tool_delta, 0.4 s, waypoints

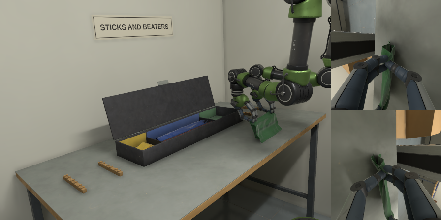R 550 394 1406, 43 79 -45, 54 -62 -57, 0, tips 0 -7 146, 12 4 146, -12 4 147. L 409 395 1272, 43 79 -45, -55 62 56, 0, tips 0 7 145, 12 -3 146, -12 -3 146. Base. Camera 1295, -2 24 97, 100 8 0

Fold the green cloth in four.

R500468488502500500500t500530481i500479488m500476487 L501532488498500500500t500472482i500522488m500521488 B500500500
